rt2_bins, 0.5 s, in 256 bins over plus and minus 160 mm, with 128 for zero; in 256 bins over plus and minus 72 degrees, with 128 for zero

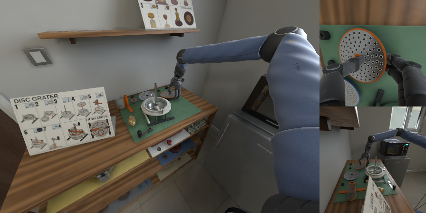R 935 -296 39, 24 9 -97, -91 -33 -25, 44, tips 0 -33 176, 15 33 177, -15 33 177. Base. Camera 142 -23 545, 78 -15 -61, -20 -98 0

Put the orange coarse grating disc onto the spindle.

0 126 127 128 131 119 128 206 128 132 128 128 125 128 128 125 128 128 128 128
